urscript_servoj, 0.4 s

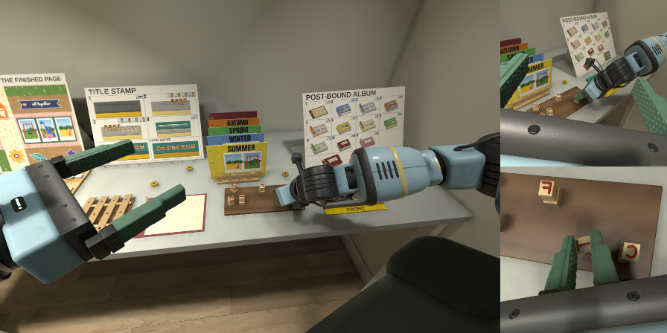R joints 109 67 -106 121 -143 57 76, 526 -326 847, 60 -2 -80, -4 -100 0, 16. L joints 65 15 -25 137 -122 67 1, 419 -11 1161, 38 -92 -7, -92 -37 -9, 110. Torso joints 411. Base. Camera 187 -39 1327, 68 -35 -64, -46 -89 0
servoj([1.9054, 1.1687, -1.8556, 2.1092, -2.4873, 0.9973, 1.3242]) # right
rq_move(218) # right
servoj([1.1423, 0.2651, -0.4293, 2.3996, -2.1325, 1.1663, 0.0248]) # left
rq_move(0) # left
set_torso([0.411])
set_base([0.000, 0.000, 0.0000])

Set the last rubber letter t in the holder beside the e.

servoj([1.9933, 1.1849, -1.8509, 2.1547, -2.4120, 1.0884, 1.3462]) # right
rq_move(234) # right
servoj([1.1443, 0.2644, -0.4293, 2.3993, -2.1326, 1.1674, 0.0257]) # left
